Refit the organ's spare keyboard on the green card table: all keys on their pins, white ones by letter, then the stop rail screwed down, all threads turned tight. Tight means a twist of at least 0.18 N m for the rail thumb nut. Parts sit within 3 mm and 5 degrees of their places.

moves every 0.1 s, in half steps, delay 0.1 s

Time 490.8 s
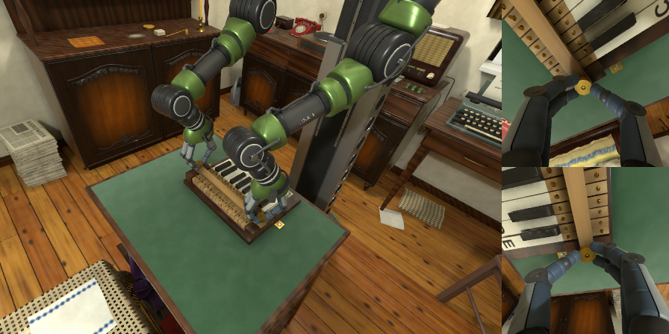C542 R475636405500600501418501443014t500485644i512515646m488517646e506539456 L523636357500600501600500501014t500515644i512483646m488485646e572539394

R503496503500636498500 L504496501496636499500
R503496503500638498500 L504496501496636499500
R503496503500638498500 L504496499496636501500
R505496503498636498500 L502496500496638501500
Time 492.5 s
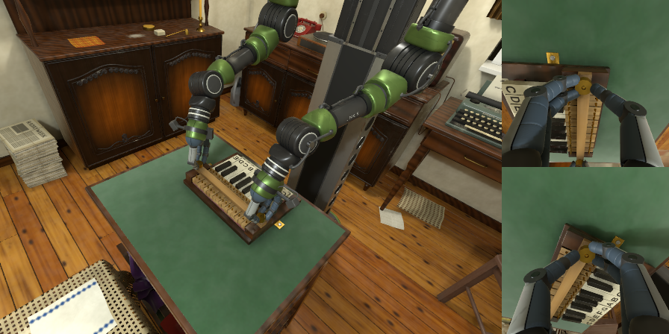C542 R474636405500600500522500598014t500484645i512514646m488516646e528551486 L522636357500600500427500432014t500516644i512484646m488485646e604551411

R502498500498496500500t500510497i500492497m500493498 L502498500498494500500t500491497i500508497m500507497
R502496500498488500500t500502500i500499500m500499500 L502498498498486502500t500499500i500501500m500501500
R504496499498460500500t500499500i500501500m500501500 L502496498498460502500t500501500i500499500m500499500
R503496497498432500500t500498500i500502500m500502500 L501496496498432502500t500503500i500498500m500498500
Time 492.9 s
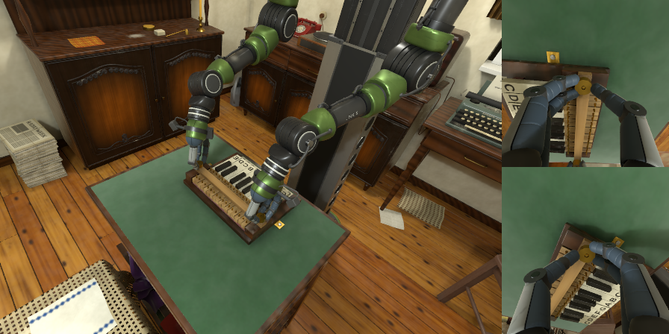C542 R474636405500600499518500598016t500483645i512515647m488517647e528551486 L522636357499600499430499428016t500516645i512483647m488484647e604551411

R503496497498408500500t500497499i500503499m500504499 L501496496498408502500t500503500i500497500m500497500
R504496499498390500500t500495500i500506500m500505500 L502498498498390500500t500504500i500496500m500497500
R504498501498376500500t500495500i500506499m500505500 L502498500498376500500i500496500
R505498503500368498500t500497501i500505500m500503501 L504498501500366500500t500501500i500498500m500499499
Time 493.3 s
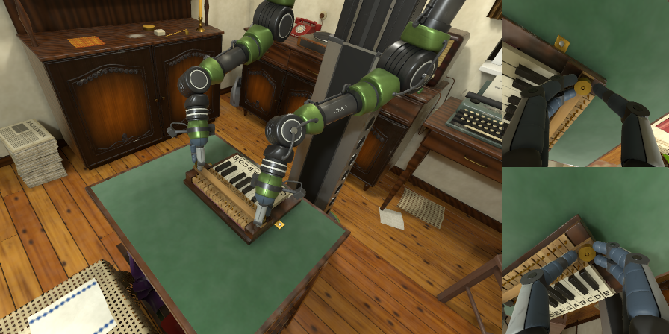C542 R475636404500600499463501593025t500478645i512520647m488521646e524550482 L522636357499600499479499402024t500520645i512479647m488479647e600550410

R503498503500366498500i500502500 L506498501500364500500
R503498503502364498500 L507498503502364498500t500501500m500498500
R505498505502364500500 L507498503502366498500t500502500
R505498505502364500500m500499500 L505498503502364498500
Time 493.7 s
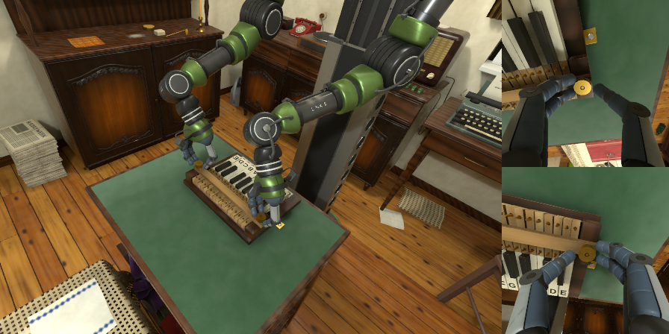C542 R475636405501600499407501537030t500476646i512523647m488523647e513546472 L523636357499600499557499418026t500521645i512478647m488478646e588547405

R503498505502366500500 L505498505502364500500i500499500
R503496503502366500500 L505496505502364500500t500501501
R501496506502366500500 L505496505502366500500
R501496506500364500500 L503496505502366500500
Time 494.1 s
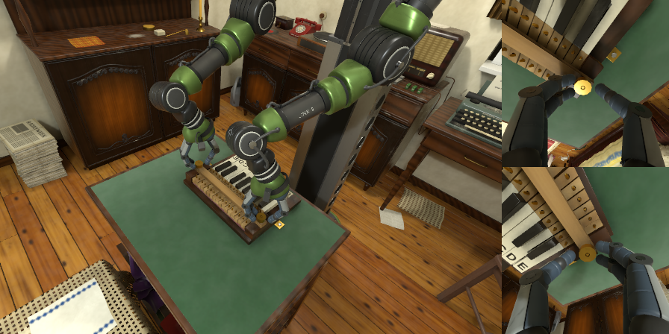C542 R475636405501600500410501457030t500476646i512523647m488523647e507540460 L523636357500600499599500485029t500523645i512477647m488478647e575541397

R501498506500364500500 L503498505502366500500
R501498504500366500500 L503498505502366500500
R501496504502366500500 L503498505502366500500
R499496504502366500500 L501498506502366500500
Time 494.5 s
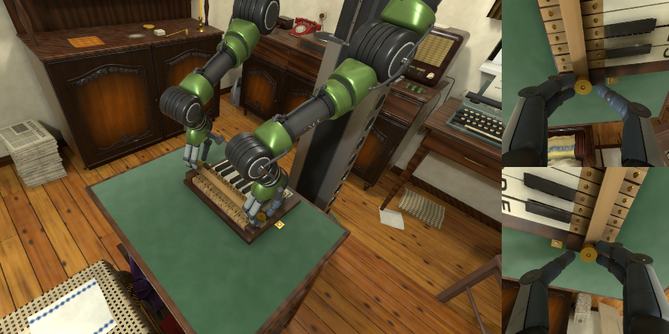C542 R475636406501600500469500405029t500476646i512523647m488523647e509539454 L523636358500600500579500562029t500524646i512477647m488478647e571537389

R499498504500366502500 L499498504502364502500
R497498503500366502500 L499496504502364502500
R498498502500364502500 L499496504502364502500
R498498500500364502500 L499496504502366502500
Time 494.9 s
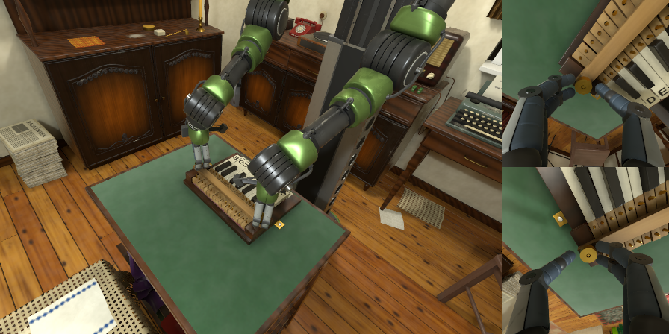C542 R474636406500600501548501412029t500476646i512523647m488523647e517543460 L523636358500600501509499600029t500524646i512477647m488478647e579541389

R498498500500366502500 L498498502500366502500
R496498499498366502500 L497498503500366502500
R496498499498366502500 L496498501500366502500
R497498497498366502500 L496498499500366502500
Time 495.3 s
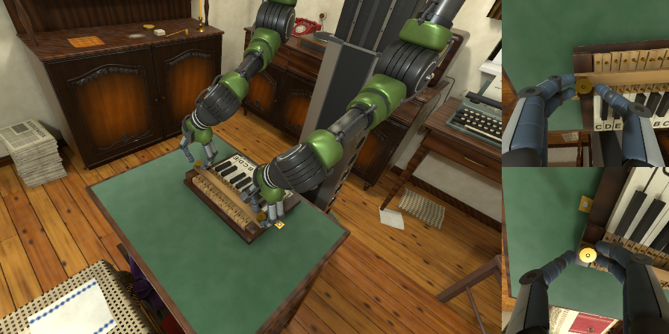C542 R474636406499600501597501475029t500476646i512523647m488523647e524548472 L522636358499600501433499575029t500524646i512477647m488478647e592547397

R499498496498370502500 L496498499500370502500
R502500498498382498500 L500500498498382500500
R504502499499396496500 L503502497498396498500
R504502499499416496500 L503502497498416498500
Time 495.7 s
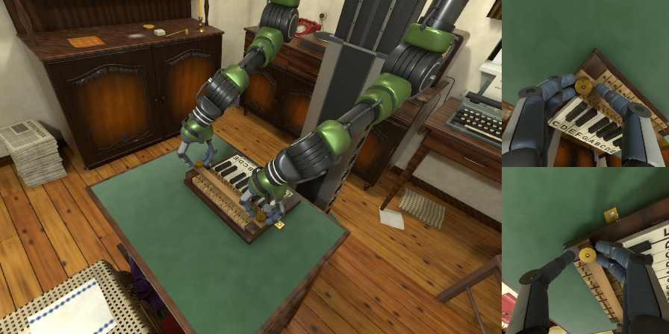C542 R474636405499600501587500549029t500476646i512523647m488523647e529550484 L522636358499600501400499508029t500524646i512477647m488478647e601550407

R502500500498448498500 L502500500500448500500
R502500502498476500500 L500500500500476500500
hold
hold
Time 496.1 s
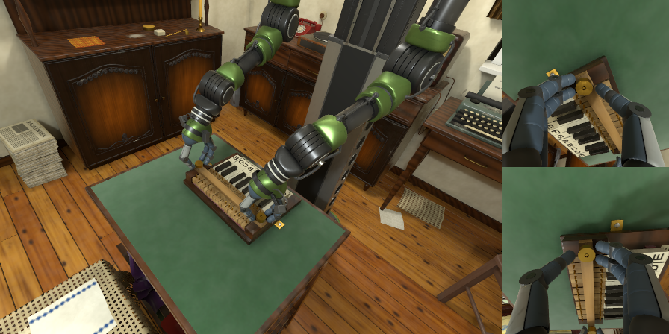C542 R474636405500600500568500573029t500476646i512523647m488523647e529551486 L522636357500600500403500477029t500524646i512477647m488478647e604550410

hold
R500498502500502500500t500505500i500495500m500494500 L500498502500502500500t500494500i500505500m500505500
R500498502500504500500 L500498502500504500500
R500498500500508500500t500505500i500495500m500494500 L500498502498508502500t500494500i500505500m500505500
R500498498498514502500t500505500i500495500m500494500 L500498500498514502500t500494500i500505500m500505500
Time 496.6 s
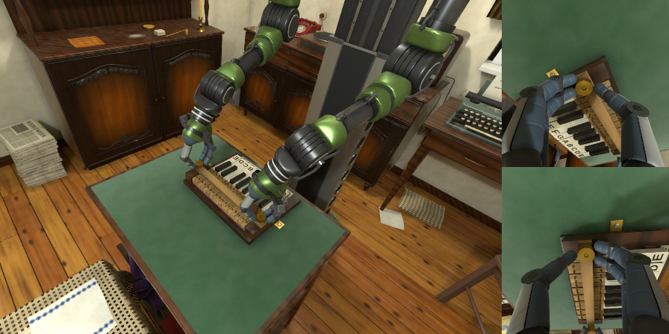C542 R474636405500600500569500573023t500480646i512520647m488519647e530551487 L522636357500600500402500478022t500520646i512480647m488481647e604550410

R500498498498538502500t500503500i500495500m500499500 L500496502498542502500t500499500i500502500m500505500
R498498500498566502500t500500499i500495500m500499499 L498496502500572502500t500494498i500504499m500504499
R496496501498592502500t500505498i500497499m500494498 L498496502500600502500t500484492i500512495m500511495
R498498502500610502500t500515494i500491496m500486495 L498498502500618502500t500474487i500520492m500517492
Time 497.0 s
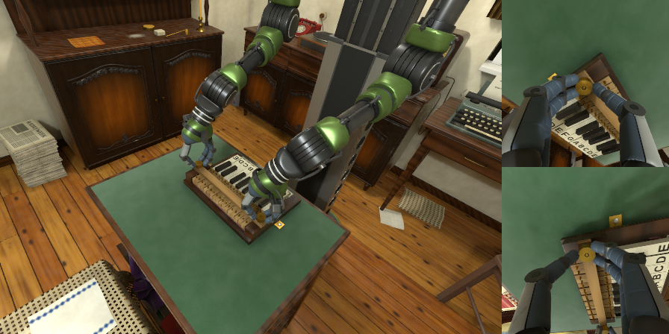C542 R474636405500600500582501558018t500482646i512516647m488518648e529551485 L522636358499600500400499500017t500518646i512482647m488484647e603550408

R498498502500622500500t500524489i500485493m500479492 L500498502500628500500t500473485i500522490m500521490
R499498504500628500500t500527485i500480490m500475489 L503496503500634500500
R501496504500628500500t500526486i500480491 L503496503500636500500
R501496504502628500500 L505496503500636500500t500475487
